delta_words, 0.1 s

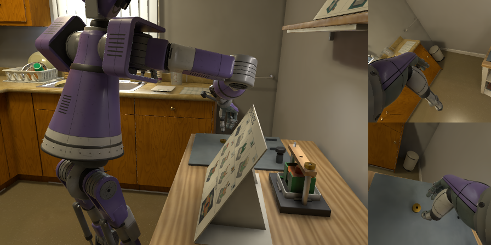R 200 407 1279, -1 100 0, 61 1 80, 41, tips 15 19 125, 24 75 126, 6 75 125, -10 40 66. L -182 234 1522, 0 100 0, -62 0 -79, 96, tips 15 12 123, 21 -106 124, 4 -106 125, -13 -107 122. Base. Camera 1356, 0 29 96, 100 -2 0

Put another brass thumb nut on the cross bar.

R right 0 tipaway 0 open 1t501500500r500500500 L right 0 B500500500
